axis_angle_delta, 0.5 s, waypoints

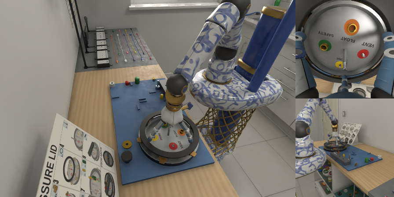R 455 278 60, 0 1 -100, 26 96 1, 142, tips 0 -99 136, 85 49 138, -85 49 138. Base. Camera 675 701 639, -20 -74 -64, -97 25 3

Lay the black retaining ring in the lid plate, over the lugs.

position: 0.0 0.0 0.2; rotation: 0.66 -0.09 -0.74 0.5; thumb: 0.0 1.7 1.1; index: -1.6 -1.0 0.9; middle: 0.2 -0.1 0.0
base: 0.0 0.0 0.0
